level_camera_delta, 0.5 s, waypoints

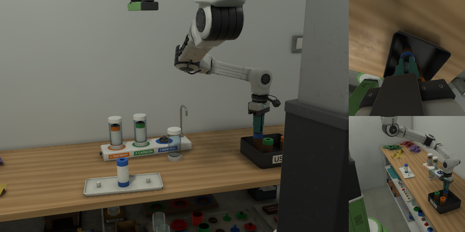R 353 490 1443, 0 100 0, 69 0 73, 14. Base. Camera 613, 0 28 96, 100 2 0

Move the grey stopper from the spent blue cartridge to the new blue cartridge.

R480472490500498500486 B500500500
